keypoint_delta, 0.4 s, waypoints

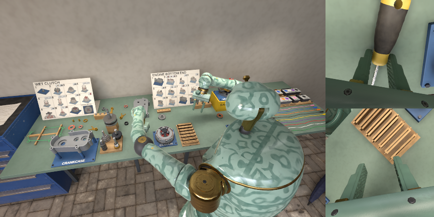R 237 693 764, -18 92 -36, -91 -2 40, 46. L -150 843 654, 3 99 -10, 97 -5 -22, 26. Base. Camera 865, 0 67 75, 100 1 0

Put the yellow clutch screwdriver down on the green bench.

R500500500 L500503500475501506525499494 B500500500
